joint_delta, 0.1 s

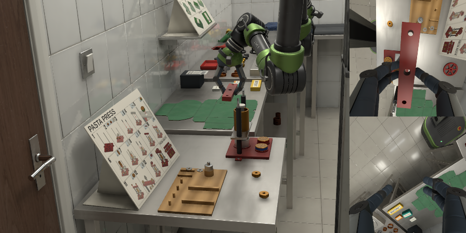R joints 88 9 117 -20 -91 -153, 62 -679 1110, 0 0 -100, 51 86 0, 64, tips 0 -41 145, 12 40 147, -12 40 147. L joints -67 5 108 -40 -98 -126, 313 -121 1038, 2 12 -99, 100 1 2, 25, tips 0 20 144, 12 -22 146, -12 -22 146. Torso joints 787. Base. Camera 37 1556 1522, 26 -91 -32, -96 -26 -7

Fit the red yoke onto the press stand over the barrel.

R500499501500500500501t500500500i500501500m500501500 L450567413497488548485t500468483i500528488m500528488 B500500500
